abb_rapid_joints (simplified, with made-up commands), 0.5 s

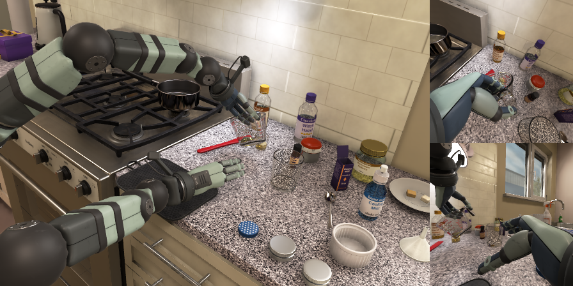R joints 94 -23 63 57 -3 38 -15, 568 340 93, 30 85 -44, 87 -5 49, 81, tips 13 -10 103, 18 89 104, 3 90 105, -11 90 102. L joints 132 8 -45 71 -22 -19 115, 647 519 155, 79 -17 -59, 13 -89 43, 33, tips 13 -13 105, 18 -59 105, 3 -57 105, -10 -59 102. Torso joints 680. Camera 572 -395 581, -3 87 -49, 100 7 7
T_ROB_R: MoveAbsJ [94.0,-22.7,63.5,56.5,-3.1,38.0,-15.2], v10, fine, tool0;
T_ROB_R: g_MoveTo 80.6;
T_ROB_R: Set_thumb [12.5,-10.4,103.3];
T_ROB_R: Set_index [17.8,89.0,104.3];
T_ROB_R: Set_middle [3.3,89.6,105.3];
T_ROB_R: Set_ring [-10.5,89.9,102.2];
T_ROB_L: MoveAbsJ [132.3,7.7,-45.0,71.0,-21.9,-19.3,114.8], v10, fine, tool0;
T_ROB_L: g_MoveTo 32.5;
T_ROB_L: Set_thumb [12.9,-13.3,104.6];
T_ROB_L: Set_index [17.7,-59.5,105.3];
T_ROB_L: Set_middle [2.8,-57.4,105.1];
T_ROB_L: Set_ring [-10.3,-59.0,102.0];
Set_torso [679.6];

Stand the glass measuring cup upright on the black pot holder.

T_ROB_L: MoveAbsJ [134.1,-2.7,-50.9,87.0,-20.5,-12.6,112.4], v150, fine, tool0;
T_ROB_L: g_MoveTo 17.4;
T_ROB_L: Set_thumb [13.4,-48.4,92.6];
T_ROB_L: Set_index [17.3,-40.3,99.3];
T_ROB_L: Set_middle [3.5,-45.5,100.2];
T_ROB_L: Set_ring [-10.2,-54.1,100.8];
